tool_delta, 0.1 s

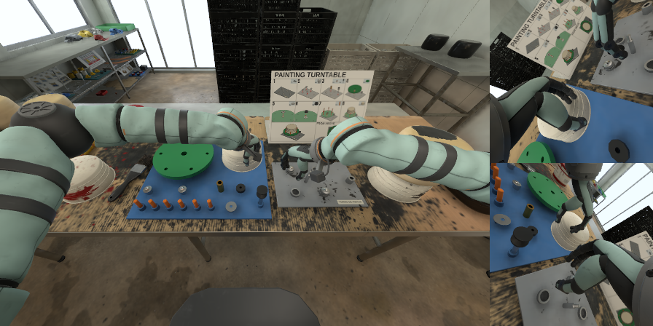R 140 376 308, 0 100 0, -55 0 84, 38, tips 13 14 104, 20 64 105, 5 64 106. L 20 391 377, 1 100 1, -47 1 -88, 38, tips 12 -14 104, 20 -64 105, 5 -64 105. Base. Head 0 40. Camera 1364, 0 74 67, 100 0 0

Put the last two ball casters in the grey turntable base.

R554535500500500494501t500499500i500500500m500500500 L450540498498500500501t500500500i500500500 E500500
